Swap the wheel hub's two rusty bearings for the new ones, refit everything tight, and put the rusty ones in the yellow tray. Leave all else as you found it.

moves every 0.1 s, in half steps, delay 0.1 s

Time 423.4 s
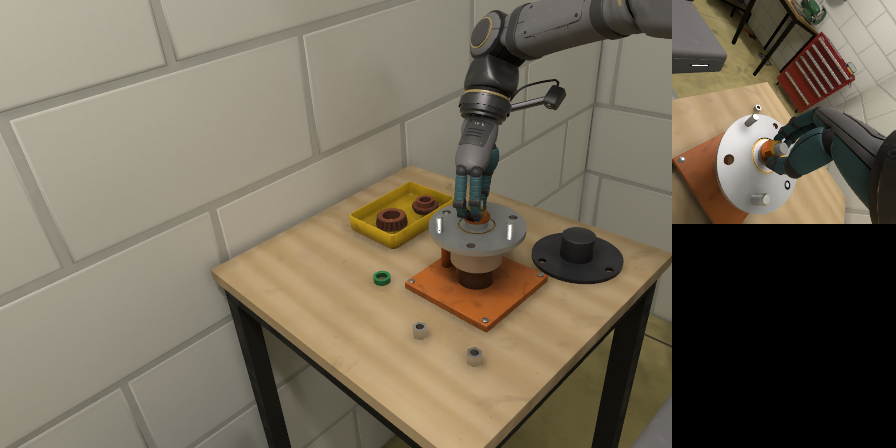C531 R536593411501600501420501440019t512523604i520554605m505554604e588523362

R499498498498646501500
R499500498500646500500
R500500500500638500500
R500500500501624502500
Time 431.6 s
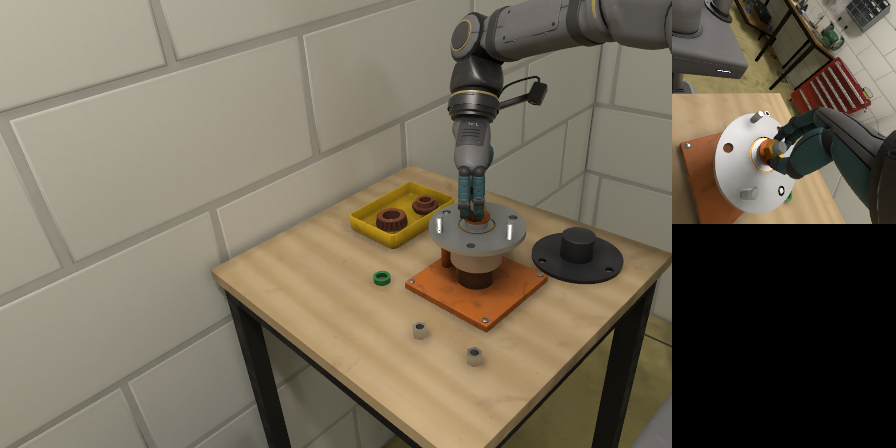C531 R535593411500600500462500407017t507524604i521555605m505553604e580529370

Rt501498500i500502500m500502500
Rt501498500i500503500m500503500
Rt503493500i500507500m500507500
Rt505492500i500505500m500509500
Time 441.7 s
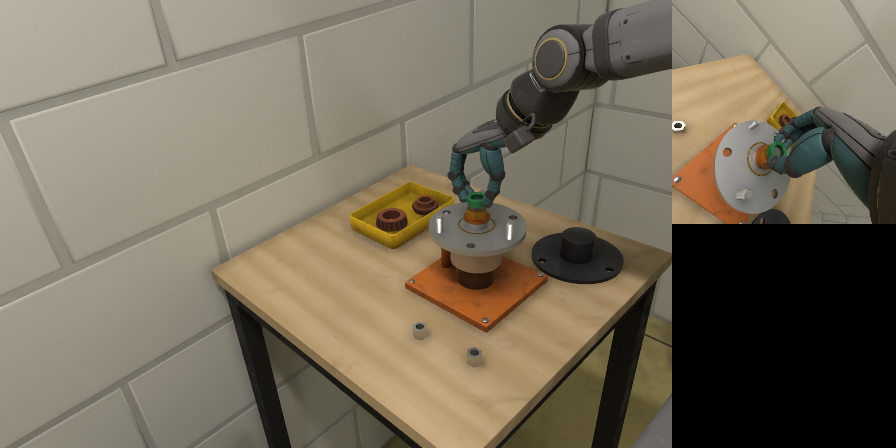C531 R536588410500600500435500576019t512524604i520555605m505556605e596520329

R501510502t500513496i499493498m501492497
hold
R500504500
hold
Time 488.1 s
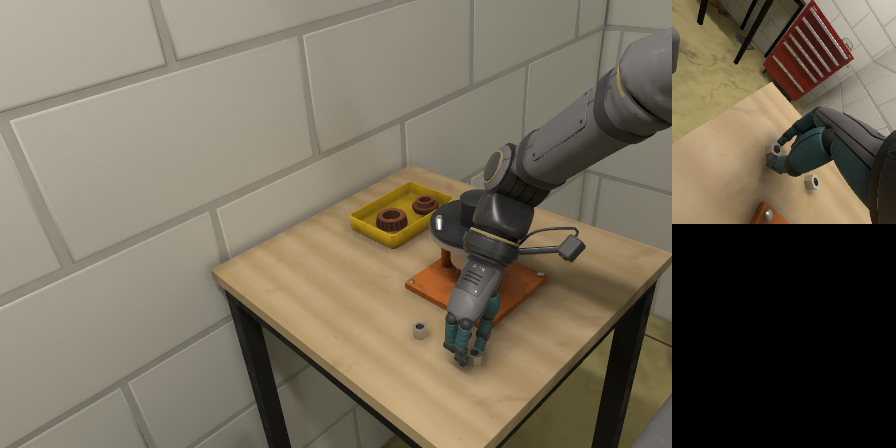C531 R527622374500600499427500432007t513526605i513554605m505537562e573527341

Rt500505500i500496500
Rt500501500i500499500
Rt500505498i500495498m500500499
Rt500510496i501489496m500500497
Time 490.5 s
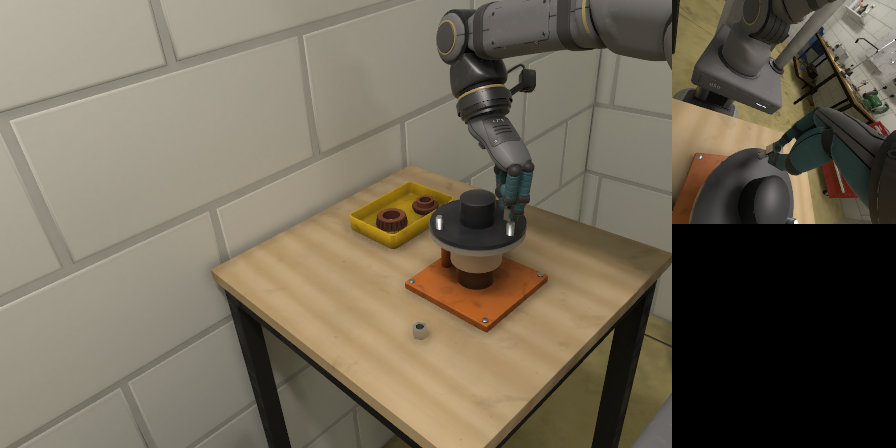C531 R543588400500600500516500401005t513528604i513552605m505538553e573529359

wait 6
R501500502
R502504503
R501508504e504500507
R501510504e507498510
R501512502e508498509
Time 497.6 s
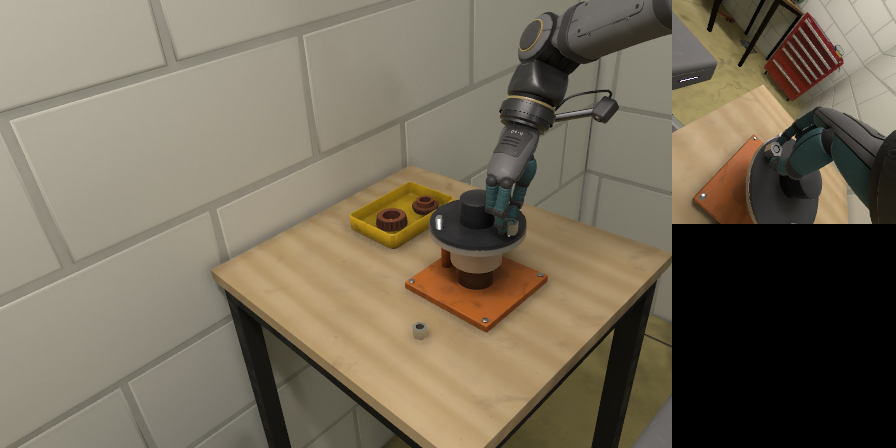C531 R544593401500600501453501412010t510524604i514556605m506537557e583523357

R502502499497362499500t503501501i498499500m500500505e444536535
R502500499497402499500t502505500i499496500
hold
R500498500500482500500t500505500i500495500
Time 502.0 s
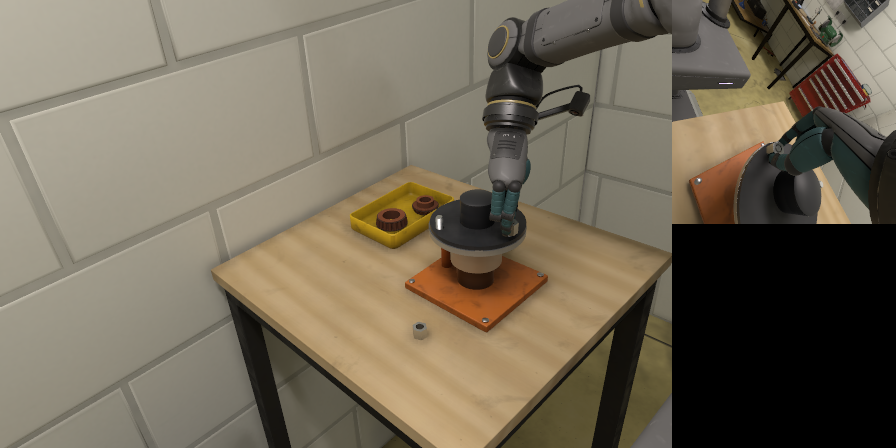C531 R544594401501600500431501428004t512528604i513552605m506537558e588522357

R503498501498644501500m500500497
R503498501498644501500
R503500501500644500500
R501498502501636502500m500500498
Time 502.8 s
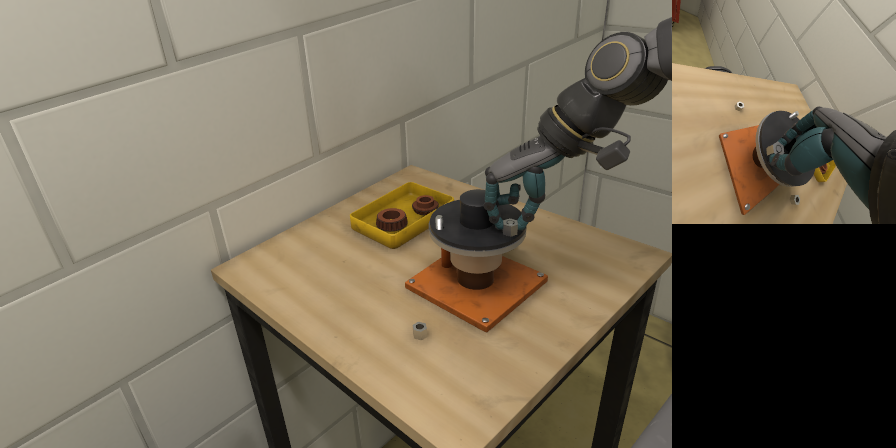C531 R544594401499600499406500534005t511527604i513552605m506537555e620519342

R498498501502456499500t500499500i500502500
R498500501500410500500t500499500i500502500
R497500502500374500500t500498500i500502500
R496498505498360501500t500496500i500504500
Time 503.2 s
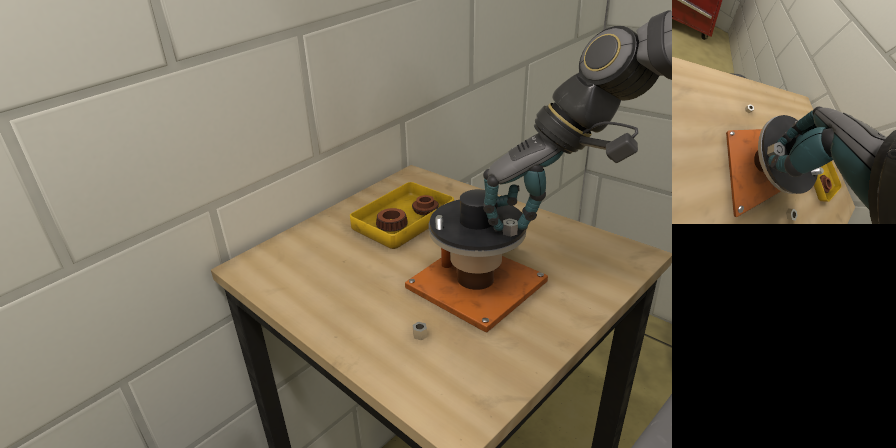C531 R544594401501600499400501496008t511525604i513555605m506537556e614518348

R495496503501356502500
R497498502501354502500i500502500m500500501
R497500499499354503500t501499500m500499503
R499502498498354501500t501499500m499500505
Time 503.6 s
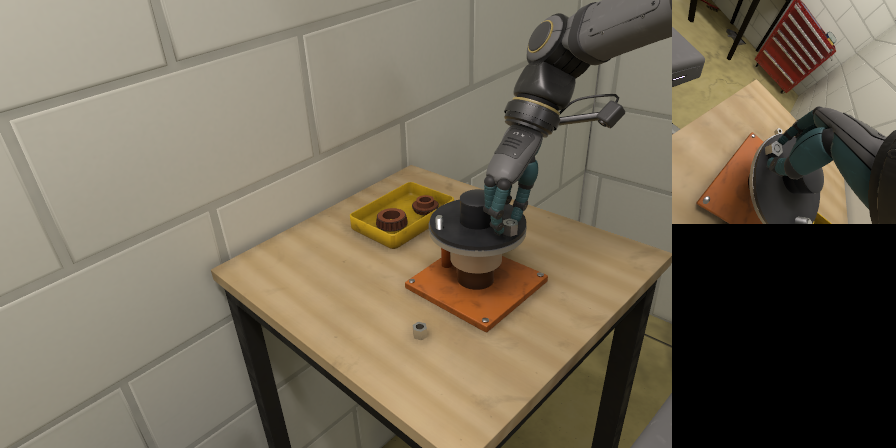C531 R544593401500600501444501417012t512522604i513558605m506537557e588521355

R501502497497354499500
R501500497497362499500t501503500i500497500m499500504
R502500499497402499500t501505500i500495500
Ri500495500m500500502
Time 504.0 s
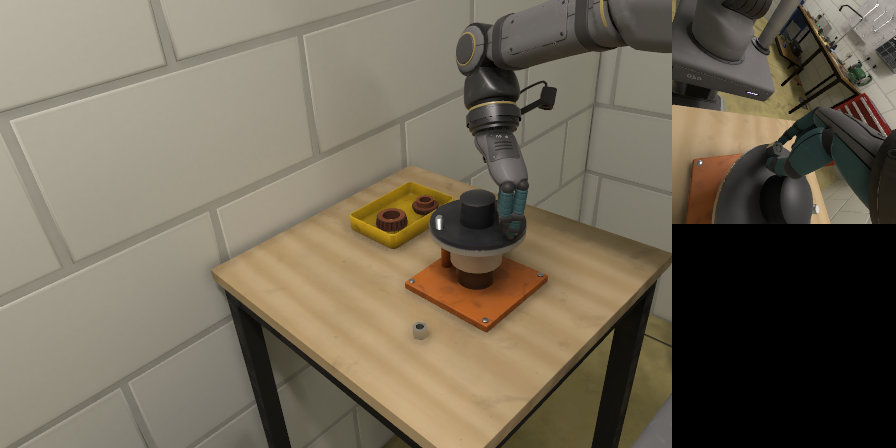C531 R543594401500600500508500400010t512524604i513556606m505536562e576528361

R503500501500482500500t500504500i500494500
R501500502500504500500t500503500i500499499
R501500502500544500500t500503500
R501500502500592500500t501505499i501492498m500500499
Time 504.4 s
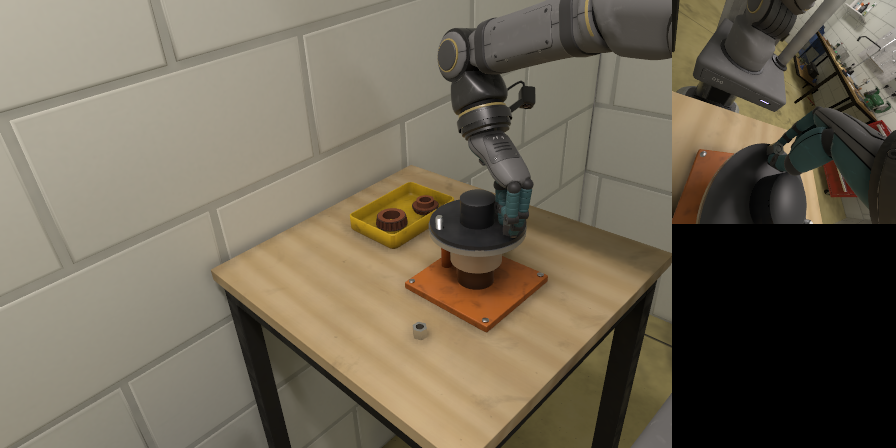C531 R543594401500600500504500400006t512527605i513555605m505537563e576528361

R502498503500626500500t501511496i502485496m500500497
R502498503500642500500t502513495i503482495
R502498503500646500500t503515494i503483494m500500497
R504498502500648500500t505515495i503483494m500500497
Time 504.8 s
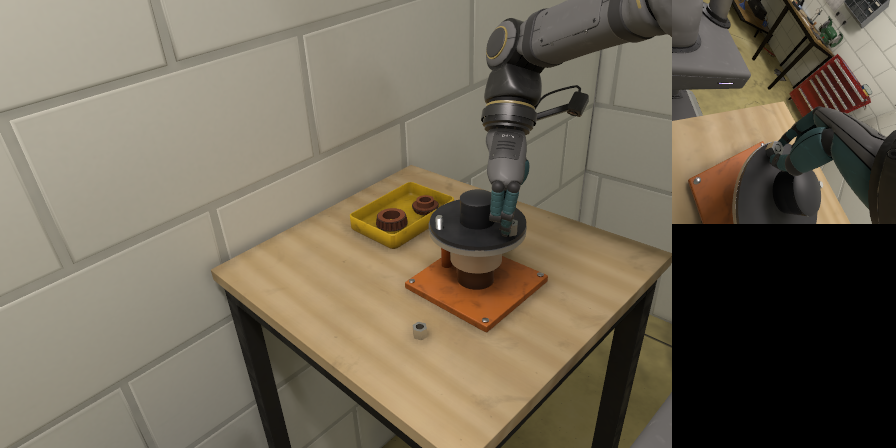C531 R543594401501600500440501420003t511528604i514551605m505537560e588522357

R506498501498646501500
R504498499498646501500t505515495m500500497
R506500498498644501500
R503498498501636502500
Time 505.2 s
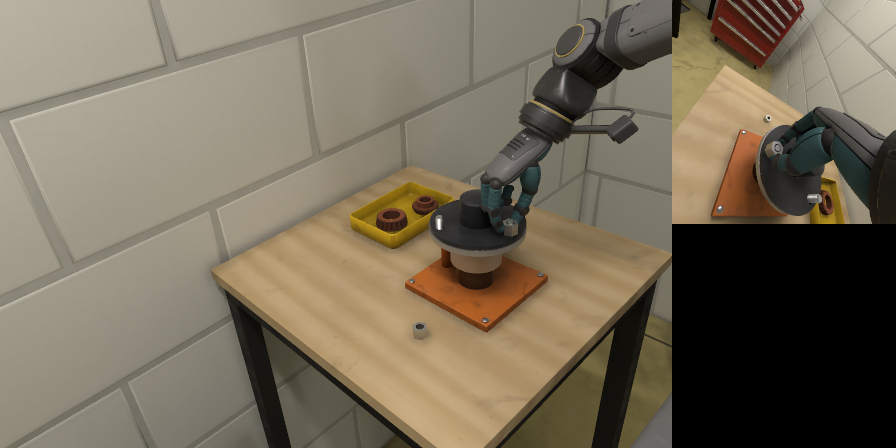C531 R544594401501600499400501502002t510529604i514551605m505537556e612518348

R502498499502598503500t507515495m500500498
R500498500502554503500t506511496i501488495
Rt502504499i500496499m500501500
R499498498499498498500t500499500i500501500m500500502
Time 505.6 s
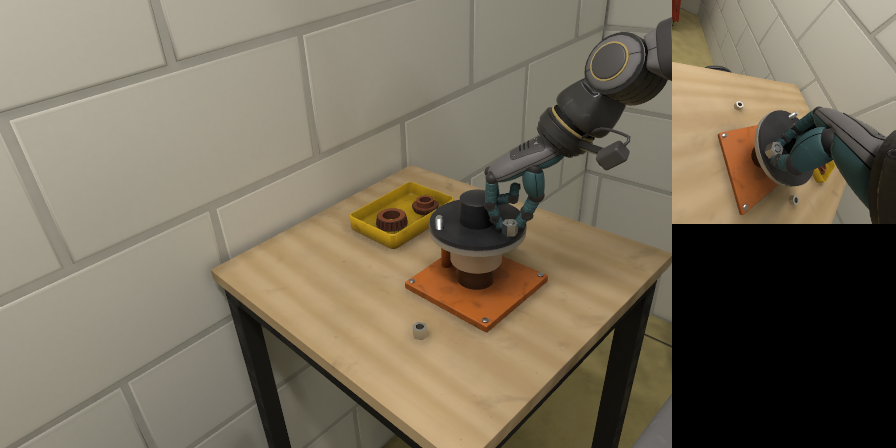C531 R544594401499600500406499534003t509528604i514551605m505537554e620519342

R499500498499456498500t500499500i500502500m500500502
R497500499499410498500t501498500i501502500
R498500501500374500500t501498500i500502500
R497498502501360502500t501495500i500503500m500500501
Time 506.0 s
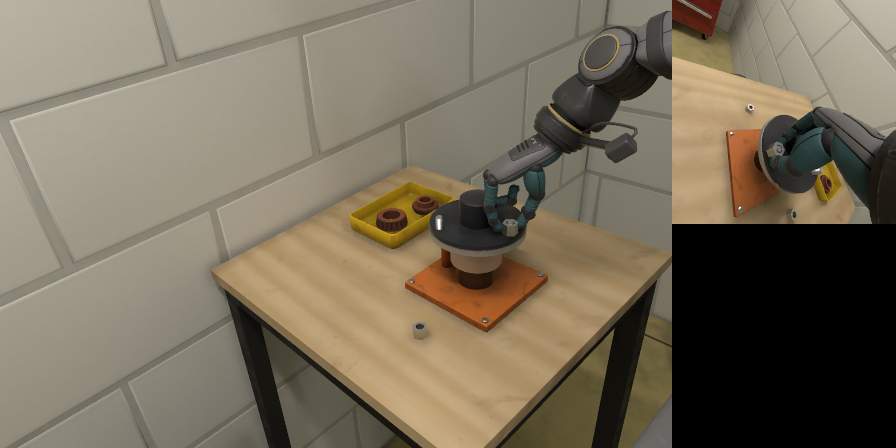C531 R544594401501600499400501496007t509526604i514555606m505537556e614518348

R497498502501356502500t502496500i499503499m500500502
R496498501499354503500m500501503
R497500499498354501500t502498501i499501500m500501503
R499500498497354499500m500500502
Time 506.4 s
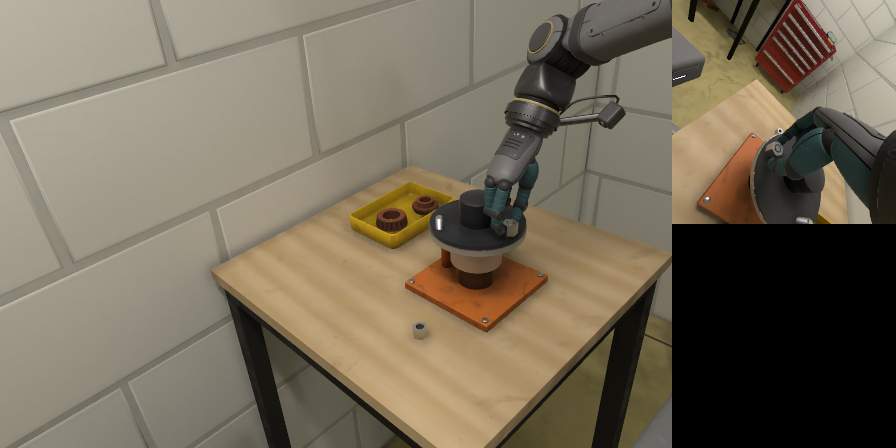C531 R544594401500600501436501423013t511522604i513558605m505537559e588521355

R502502499497354499500m500500502
R502500499497362499500t501503500i500497500m500499503
R502500499497402499500t501506500i500494500
Rt501506500
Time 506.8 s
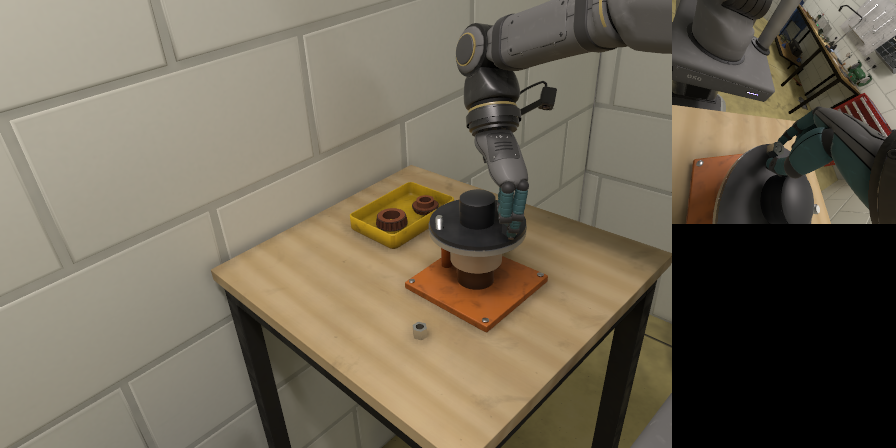C531 R544594401500600500508500400010t512523605i513556606m505536562e576528361

R500500500500482500500t500505500i500494500
Rt500501500i500498500
Rt501507498i501491498m500500499
Rt501513495i502485494m500500497
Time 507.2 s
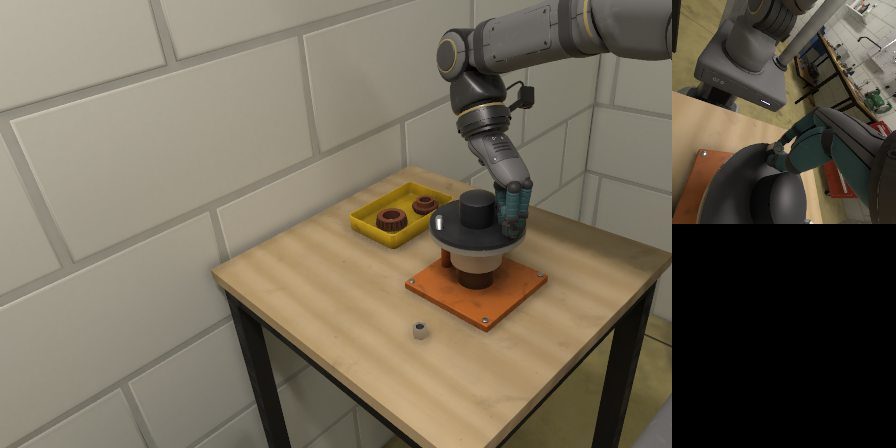C531 R543594401500600500516500401005t513527605i513553606m505536562e575528361

Rt502518493i504481492
Ri503482493m500500497
Rt502518494i503482493m500500497
Rt502517494
R503498501500524500500m500500497
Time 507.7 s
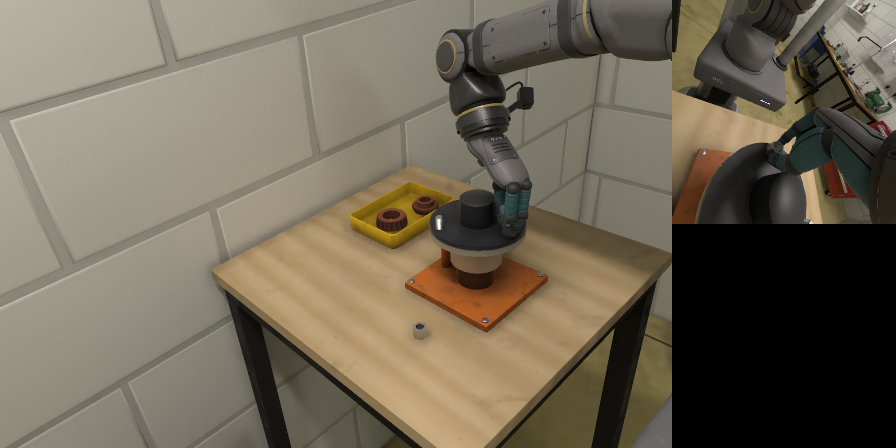C531 R543594401500600500516500401004t512528604i513552605m505537558e575528361

R501498502500570500500
R502498503500612500500
R502498503500636500500m500500498
R502498503500642500500t503512496i502487496m500500498
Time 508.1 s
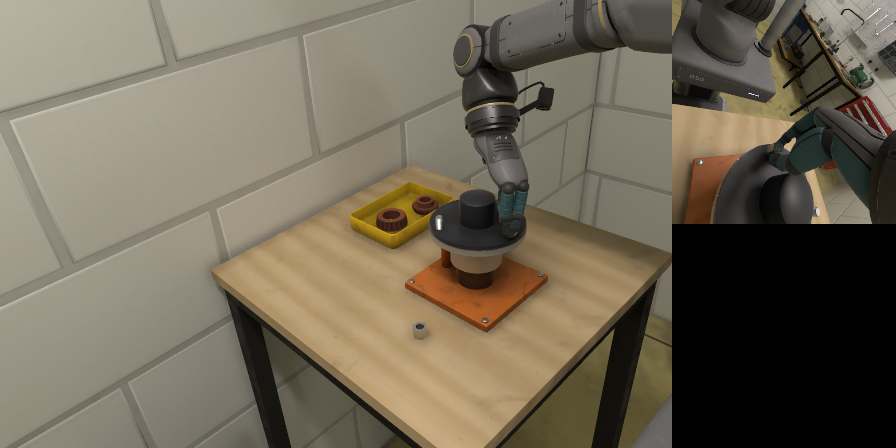C531 R544594401501600500476500403004t511528604i513552605m505537556e582524359

R501498502500644500500t504514496i502485495m500500498
R503498501498646501500t504516495i502484494m500501498
R503500501498646501500t504518494i502482493
R502500499498644501500
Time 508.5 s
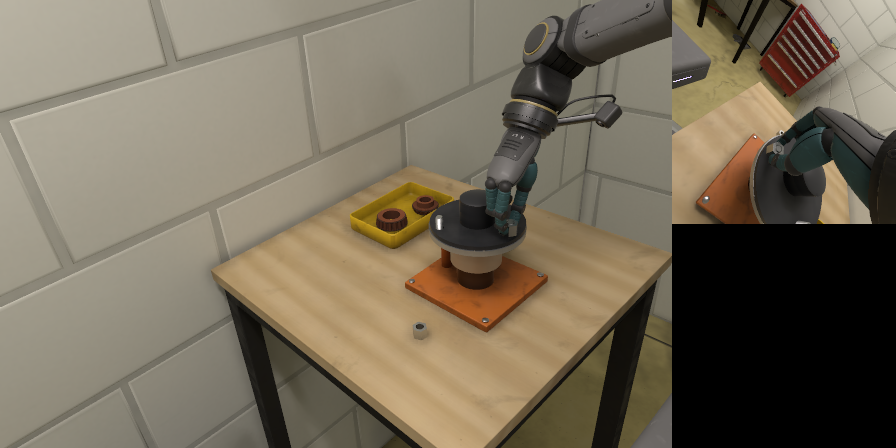C531 R544594401501600499408501462005t511527604i513551605m505537553e603518351

R502500499500642500500
R500498500501618502500
R498498501504574502500
R498498501t503509497i502491497
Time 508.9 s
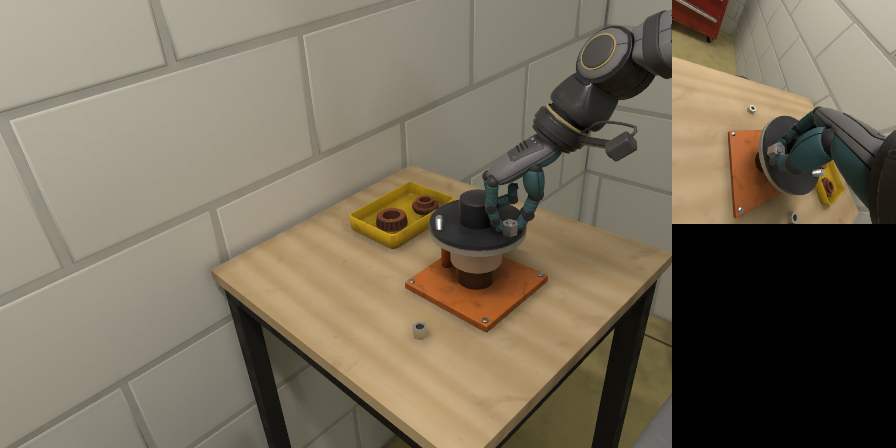C531 R544594401500600499404500527004t511527604i513551605m505538553e620519343

R498500501502510499500t500501500i500501500
R498498501499478498500t500499500
R498500501499432498500t500499500i499502500
R498500501500388500500t501498500i500502500
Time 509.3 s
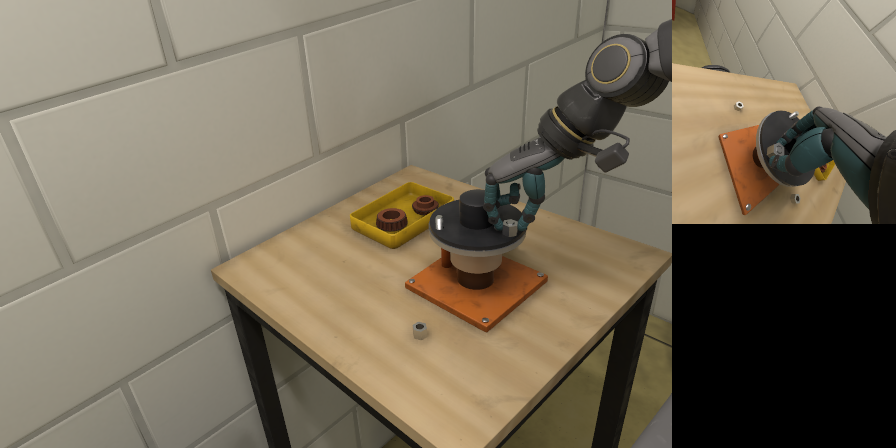C531 R544594400500600499403500523008t510525605i513554606m505538553e619519344

R498500504501364502500t501498500i500502500
R498496504501356502500t501496500i500504500m500499504
R497496502501354502500t501497500
R496498501499354503500t502498500i500502500m500499507
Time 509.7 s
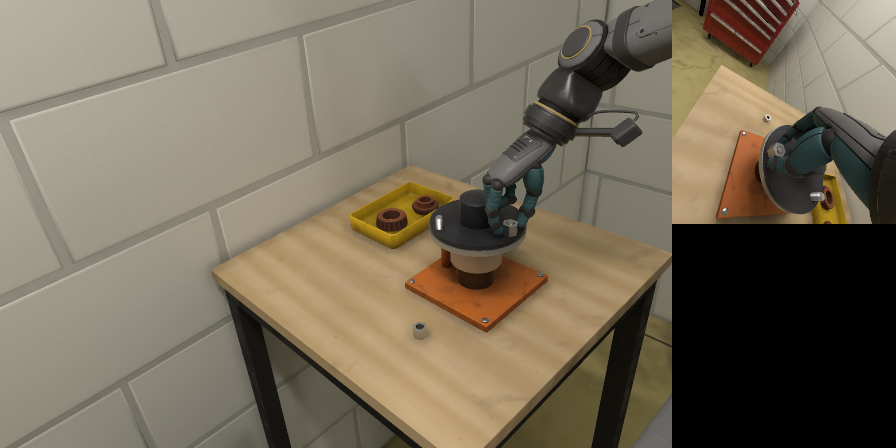C531 R544594401501600500415501447012t511522605i513557606m505537555e597519352

R497500499498354501500
R499502498497354499500m500500504
R501500497497354499500
R502500499497380499500t500506500i500494500m500500503
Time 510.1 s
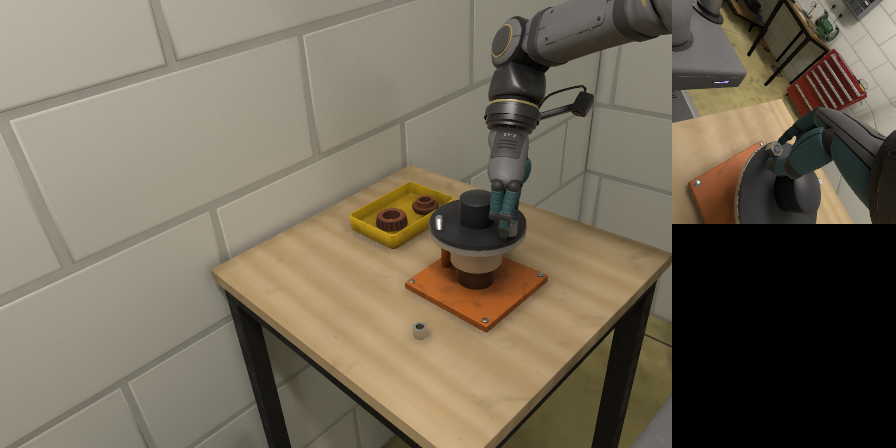C531 R544594401500600501483501401013t513521605i513558606m505536560e579526360

R500498500497426499500
R501500502500468500500i500493500
Rt500505500i501494500
R501500502500522500500t500503499i501495499m500501500
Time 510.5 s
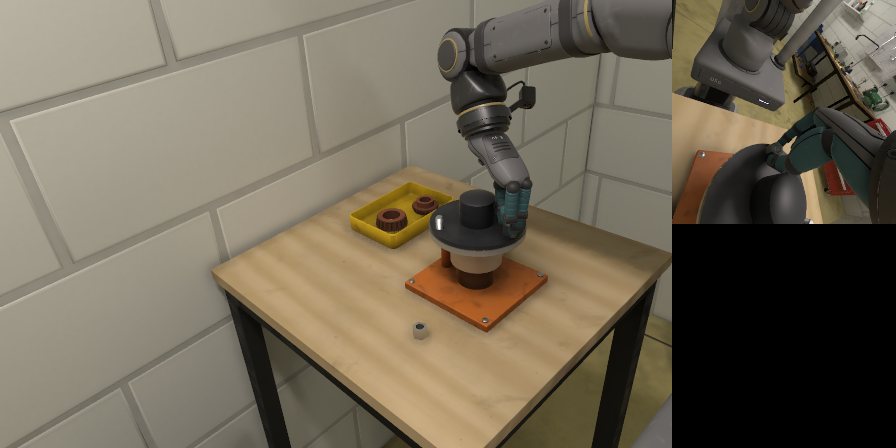C531 R544594400500600500516500401006t513526605i513553606m505536563e575528361

R501500502500568500500t501510497i502489496m500500498
R501500502500612500500t502516494i503483493m500500497
R502498503500636500500t502517494i503482493
R502498503500644500500t503518494i503482493m500500497
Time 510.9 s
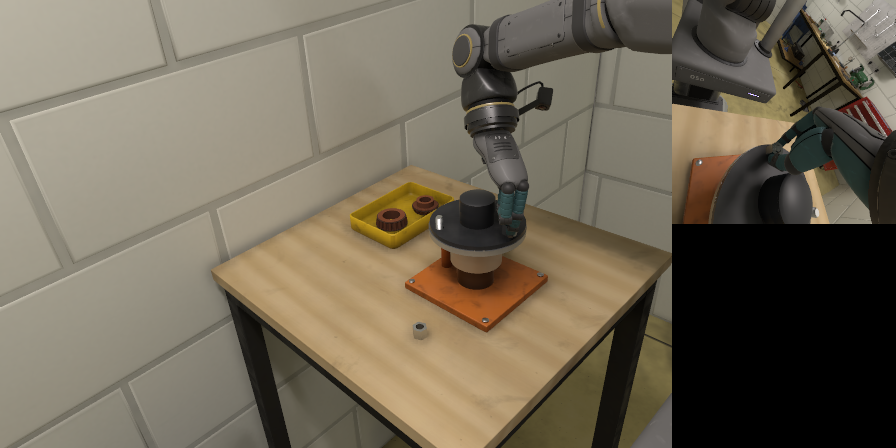C531 R543594401501600500467500406004t512527604i514551605m505536560e582524359

R502498503500646500500i502482493m500500497
R502498503500646500500
R503500501498646501500m500500497
R503500501499644503500
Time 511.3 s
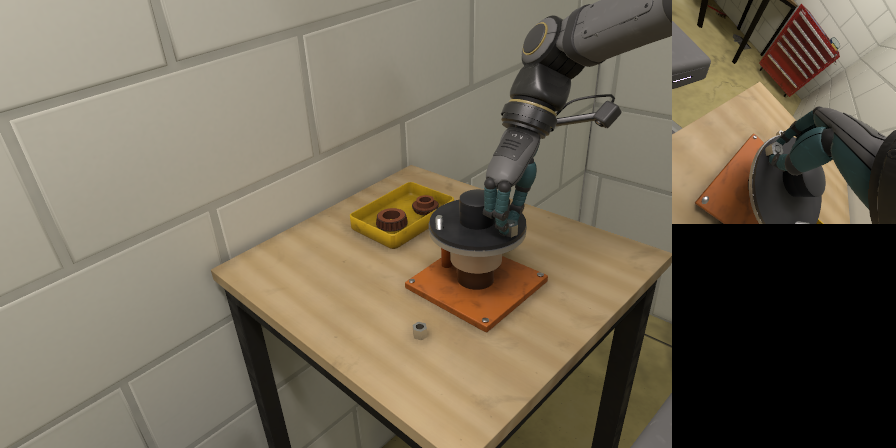C531 R544594401501600500408501462004t511527604i514551605m505536557e602518351

R503500501501644502500
R500498500501618502500t506518493m500500498
R500498500501574502500
R498498501501534502500t503509497i501491497m500500499
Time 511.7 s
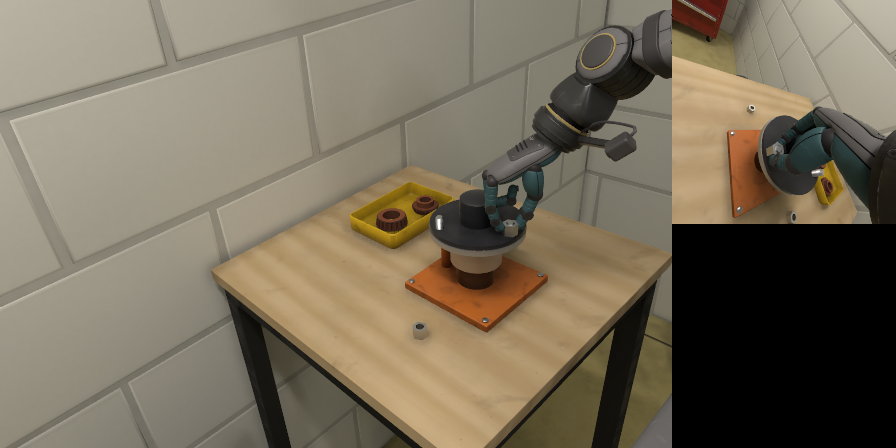C531 R544594401500600499405500530004t511527604i514551605m505536555e620519343

Rt499500500i500501500m500500501
R498498501502478499500t500499500
R498500501500430500500t500499500i500502500
R498500501499388498500t501499500i500502500
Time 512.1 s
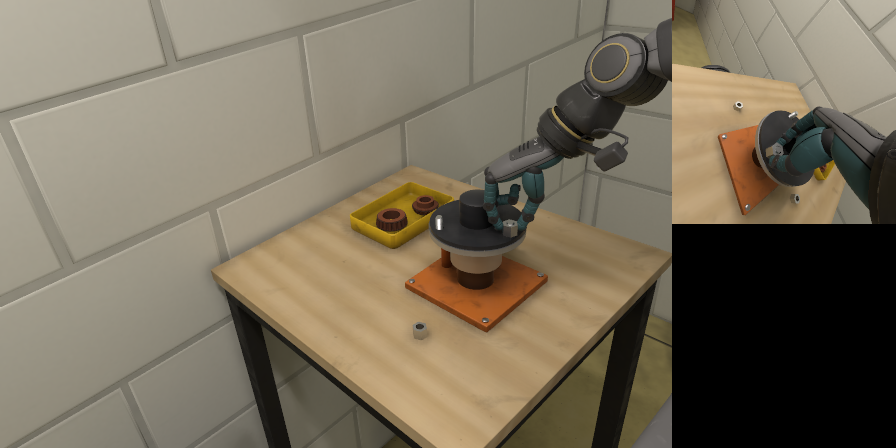C531 R544594401500600500403500523007t510525605i514553606m505536556e619519344

R497500502500364500500t500498500i500503500
R497498502501356502500t501495500i500505500m500500503
R497498502501354504500t501495500i499504500m500500505
R497498499499354503500t502497500i499502500m500500505
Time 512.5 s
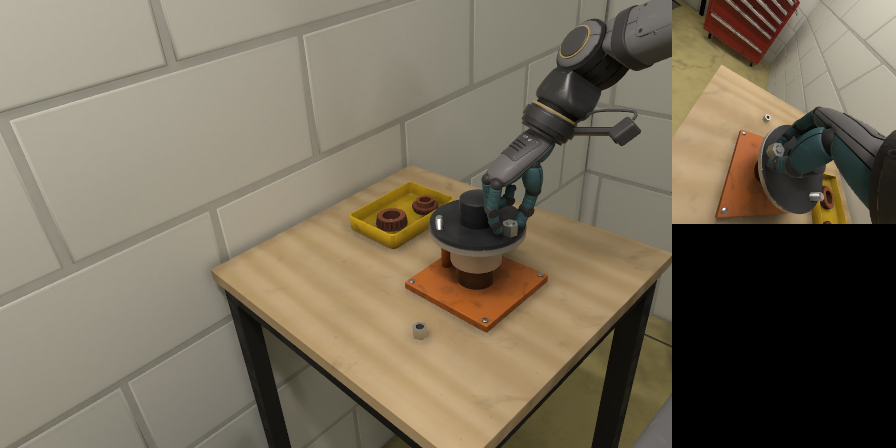C531 R544594401501600500415501447013t511521605i514558606m505536558e597519352

R499500498498354501500m500500504
R499502498497354499500t501501500
R501502497497354499500
R502500499497380499500t500506500i500494500
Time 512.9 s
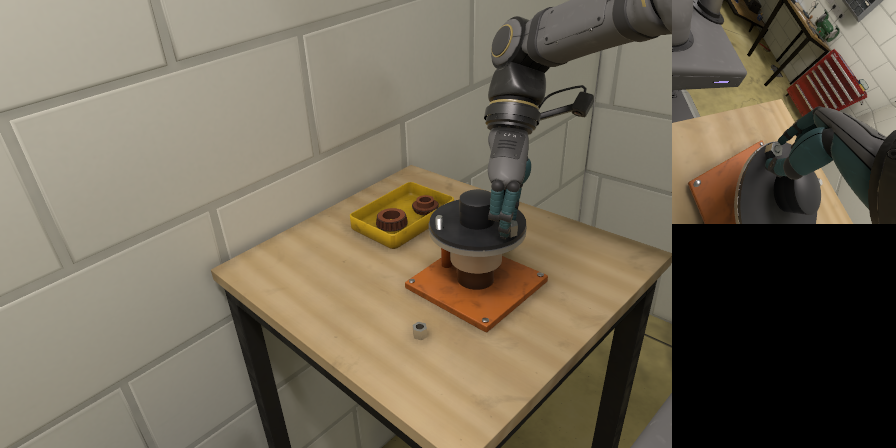C531 R543594401500600500483500401014t513521605i513558606m505536562e578526360

R502498499498426501500
R501498502500468500500t500505500i500493500
Rt500505500i500494500
R501500502500524500500t500505500i500498499
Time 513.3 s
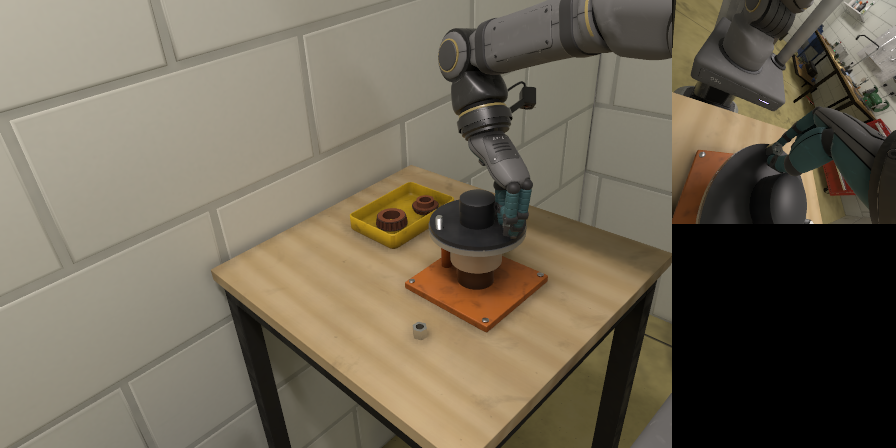C531 R544594400500600500516500401006t513526605i513554606m505536562e575528361

R501500502500570500500t500504499i501492498
R501500502500612500500t501510496i502486495m500500498
R502500503500636500500t502512496i503484495m500500497
R502500503500644500500t503514495i503484494
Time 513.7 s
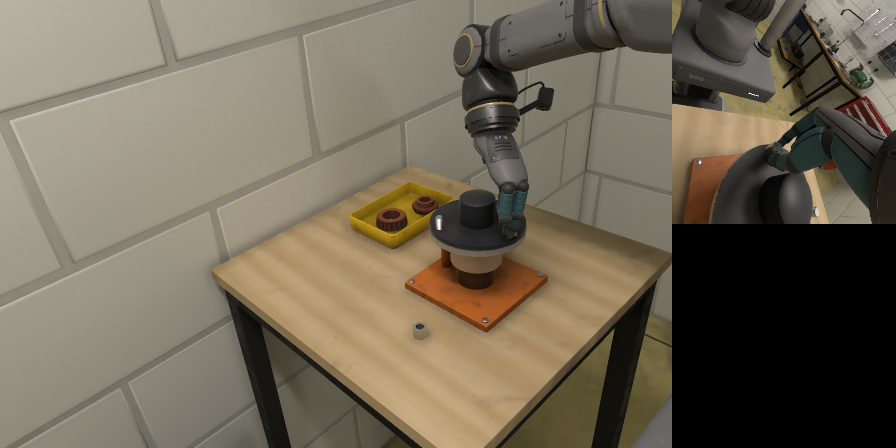C531 R543594401500600500467500406003t511528604i513551605m505536560e582524359

R505498504500646500500t505515495i503485494m500500497
R504498502498646501500t505516494i502483493m500500497
R506498501498646501500
R506500498498646501500t506516494i503484494m500500497
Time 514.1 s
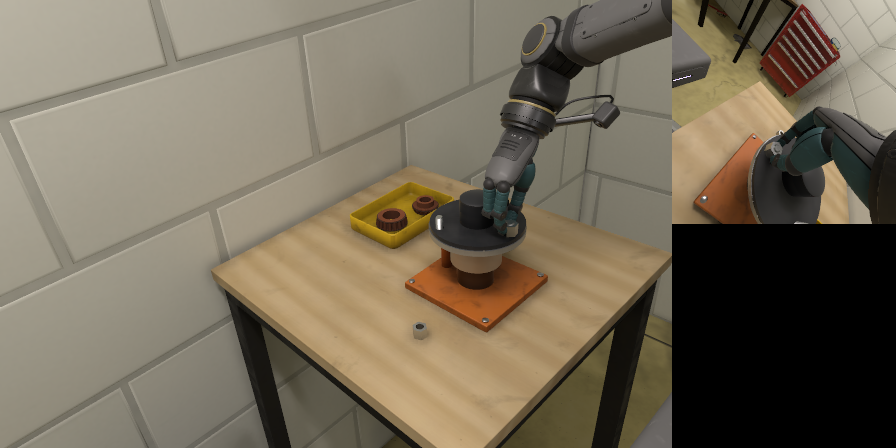C531 R544594401501600500408501461002t510528604i513550605m506537557e602518351

R505500497498646501500
R502498496501620502500
R501496497502574503500m500500498
hold
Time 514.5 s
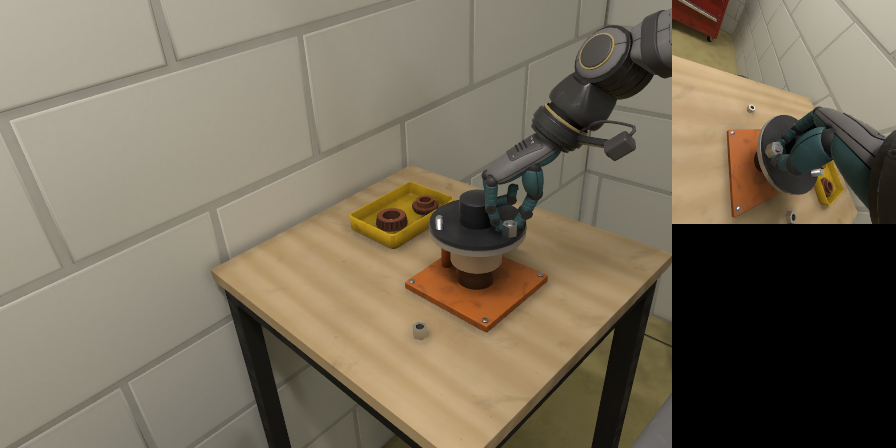C531 R544594401500600500405500530002t509529603i515551606m505536554e619519343

Rt509515495i502482493m500501499
R499498498500502500500
hold
hold
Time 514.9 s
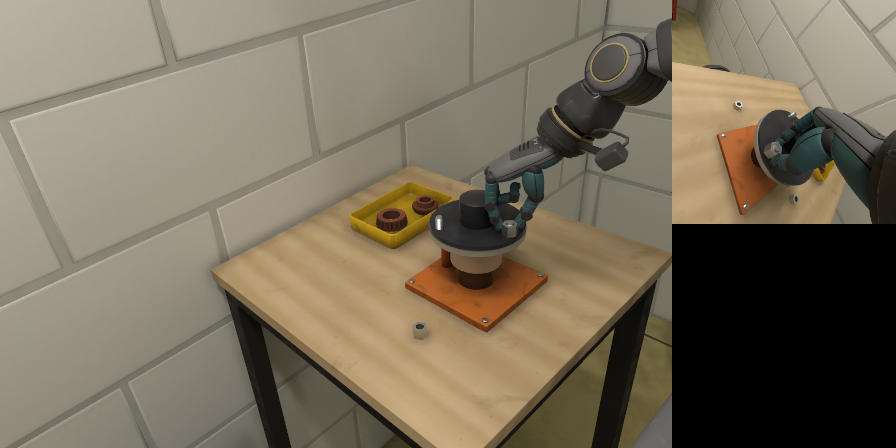C531 R544594402499600501406499534002t510529604i517550606m505537553e620519342

R500500500500500500500
Rt509516494m500501500
hold
hold
R500500500500500500500
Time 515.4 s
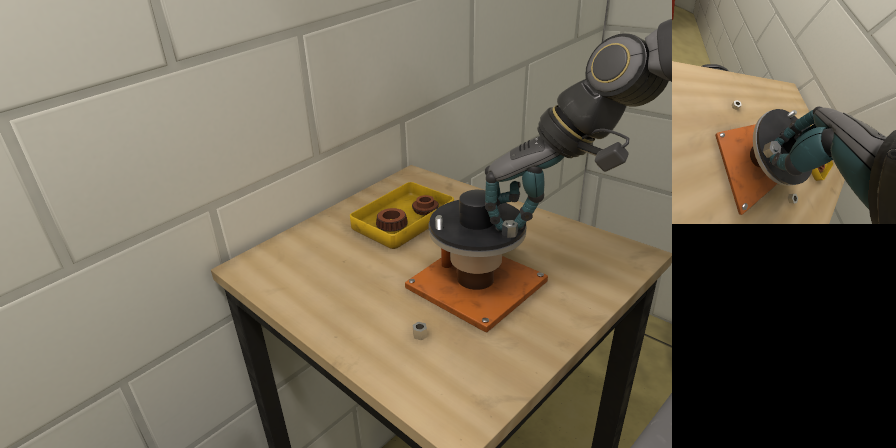C531 R544594402499600501406499534002t511529604i517550606m505537552e620519342

Rt510516494i499482492
hold
hold
Ri502486494
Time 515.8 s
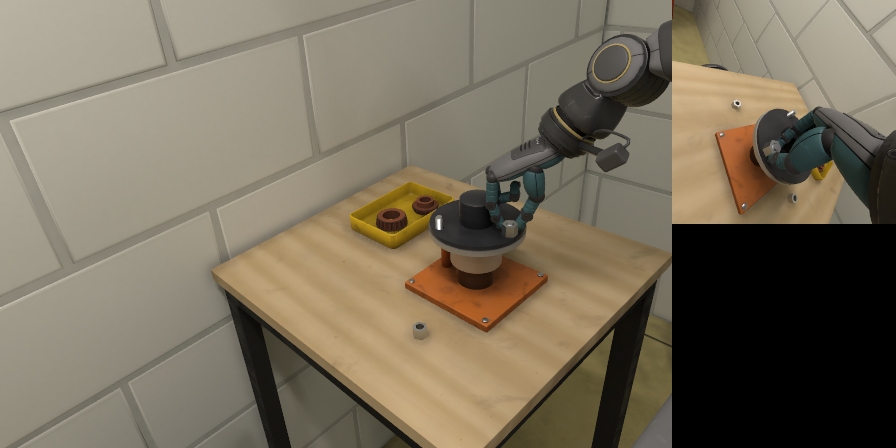C531 R545594402499600501406498534003t517528604i513549605m505538553e620519342

hold
Rt502514495i502489496
R495498496t501506498i501495498
R494498492496496498500t500499500i500501500
